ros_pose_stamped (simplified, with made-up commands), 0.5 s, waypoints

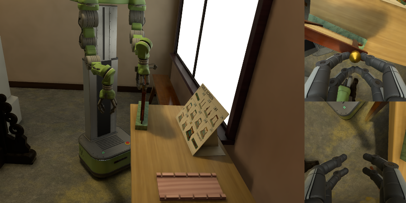R 463 -277 100, 0 0 -100, 68 73 0, 35, tips 18 -25 146, 18 25 147, -18 25 146, -18 -25 146. L 581 -108 270, 1 1 -100, 95 -32 0, 19, tips 18 17 146, 18 -18 146, -18 -5 145, -18 4 145. Base. Camera 1656 -987 842, -67 61 -43, 64 76 8
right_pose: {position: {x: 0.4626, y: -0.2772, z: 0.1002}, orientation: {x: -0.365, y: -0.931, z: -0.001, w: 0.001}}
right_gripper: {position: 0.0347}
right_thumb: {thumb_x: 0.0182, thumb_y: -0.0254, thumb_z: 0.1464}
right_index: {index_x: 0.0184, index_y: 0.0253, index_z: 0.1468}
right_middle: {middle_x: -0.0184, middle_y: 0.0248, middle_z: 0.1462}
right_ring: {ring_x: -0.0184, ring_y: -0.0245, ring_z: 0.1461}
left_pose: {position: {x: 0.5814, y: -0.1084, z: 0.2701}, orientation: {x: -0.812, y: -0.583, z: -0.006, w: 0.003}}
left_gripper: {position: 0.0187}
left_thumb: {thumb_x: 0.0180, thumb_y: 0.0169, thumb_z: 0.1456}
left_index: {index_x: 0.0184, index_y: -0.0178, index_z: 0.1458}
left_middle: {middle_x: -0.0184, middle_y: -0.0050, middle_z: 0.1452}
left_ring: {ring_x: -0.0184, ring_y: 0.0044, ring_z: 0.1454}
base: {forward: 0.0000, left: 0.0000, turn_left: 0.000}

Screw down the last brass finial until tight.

right_pose: {position: {x: 0.4626, y: -0.2773, z: 0.1003}, orientation: {x: -0.365, y: -0.931, z: -0.001, w: 0.001}}
right_gripper: {position: 0.0339}
right_thumb: {thumb_x: 0.0182, thumb_y: -0.0255, thumb_z: 0.1464}
right_index: {index_x: 0.0184, index_y: 0.0254, index_z: 0.1469}
right_middle: {middle_x: -0.0184, middle_y: 0.0248, middle_z: 0.1461}
right_ring: {ring_x: -0.0184, ring_y: -0.0239, ring_z: 0.1461}
left_pose: {position: {x: 0.5766, y: -0.1067, z: 0.2702}, orientation: {x: -0.897, y: -0.442, z: -0.005, w: 0.003}}
left_gripper: {position: 0.0039}
left_thumb: {thumb_x: 0.0187, thumb_y: -0.0085, thumb_z: 0.1331}
left_index: {index_x: 0.0174, index_y: 0.0193, index_z: 0.1248}
left_middle: {middle_x: -0.0184, middle_y: 0.0280, middle_z: 0.1217}
left_ring: {ring_x: -0.0184, ring_y: -0.0290, ring_z: 0.1210}
base: {forward: 0.0000, left: -0.0001, turn_left: 0.000}
